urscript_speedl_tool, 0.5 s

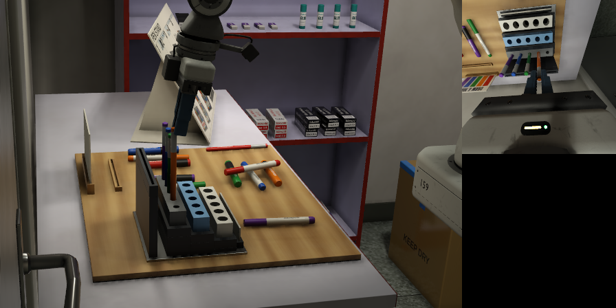R -66 404 1178, -18 98 -4, 24 0 -97, 9. Base. Camera 630, 2 36 93, 100 -4 0

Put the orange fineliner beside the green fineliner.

speedl(in_tool([0.006, 0.000, 0.038, 0.00, 0.00, 0.00]), a=5)
rq_move(200)
set_base([0.000, 0.000, 0.000])
